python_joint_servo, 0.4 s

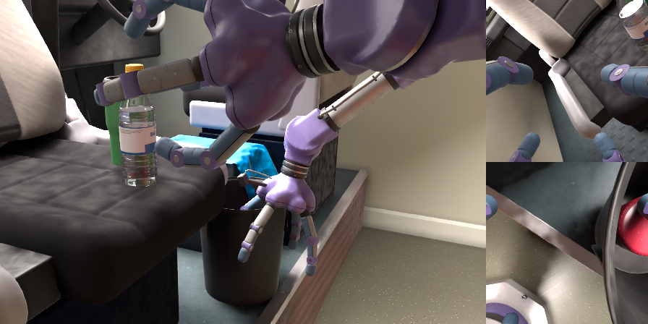R joints 26 -5 23 23 -44 115, 571 -135 182, 21 21 -96, -32 -91 -27, 195, tips 0 -110 179, 111 0 178, 0 110 179, -110 0 179. L joints -26 49 112 20 -8 118, 587 388 630, 93 -23 -29, -25 -97 -2, 109, tips 0 65 179, 65 0 179, 0 -64 179, -65 0 179. Camera 340 872 713, 27 -91 -30, -96 -29 1
right.servo_j([0.458, -0.091, 0.408, 0.393, -0.763, 2.010])
right.gripper.move(0.195)
right.move_thumb(0.000, -0.110, 0.179)
right.move_index(0.111, 0.000, 0.178)
right.move_middle(0.000, 0.110, 0.179)
right.move_ring(-0.110, 0.000, 0.179)
left.servo_j([-0.455, 0.860, 1.962, 0.344, -0.143, 2.054])
left.gripper.move(0.109)
left.move_thumb(0.000, 0.065, 0.179)
left.move_index(0.065, 0.000, 0.179)
left.move_middle(0.000, -0.064, 0.179)
left.move_ring(-0.065, 0.000, 0.179)

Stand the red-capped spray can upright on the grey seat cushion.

right.servo_j([0.435, -0.081, 0.447, 0.415, -0.824, 2.035])
right.move_thumb(0.000, -0.110, 0.178)
right.move_index(0.105, 0.003, 0.181)
right.move_ring(-0.110, 0.000, 0.178)
left.gripper.move(0.110)
left.move_index(0.064, 0.000, 0.179)
left.move_ring(-0.065, -0.001, 0.179)
